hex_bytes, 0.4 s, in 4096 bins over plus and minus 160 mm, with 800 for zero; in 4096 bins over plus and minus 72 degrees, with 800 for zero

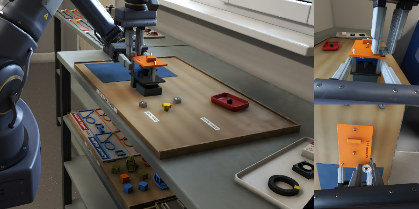R -45 280 1055, -1 100 0, -81 0 -59, 19. L -22 325 1071, 45 13 -88, -89 0 -46, 65. Camera 405, 3 39 92, 100 -8 0

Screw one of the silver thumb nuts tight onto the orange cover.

7FE7F88028037FFC54B0E8008008008008008007EF
